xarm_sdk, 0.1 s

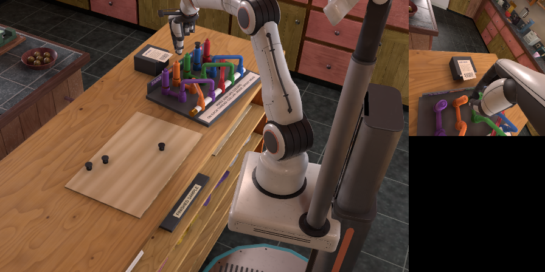R 544 -544 196, -4 7 -100, 50 -86 -8, 5, tips 21 48 176, 22 84 178, 10 64 89, -14 61 80, -31 59 73. Base. Camera 84 1125 1234, 15 -74 -65, -97 -23 5
arm.set_servo_cartesian([544.4, -543.8, 195.6, -175.6, 0.1, 30.3])
arm.set_gripper_position(30)
arm.move_thumb(21.3, 47.7, 176.5)
arm.move_index(22.4, 83.7, 177.9)
arm.move_middle(9.6, 63.8, 89.3)
arm.move_ring(-14.2, 60.7, 80.0)
arm.move_little(-31.1, 59.2, 72.7)
base.move(0.0, 0.0, 0.0)

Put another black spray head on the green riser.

arm.set_servo_cartesian([530.5, -591.7, 191.3, -176.1, 0.3, 30.2])
arm.set_gripper_position(0)
arm.move_thumb(22.4, 60.1, 172.5)
arm.move_index(23.4, 72.4, 174.8)
arm.move_middle(9.4, 63.5, 89.5)
arm.move_ring(-14.8, 60.4, 80.3)
arm.move_little(-30.3, 58.7, 73.2)
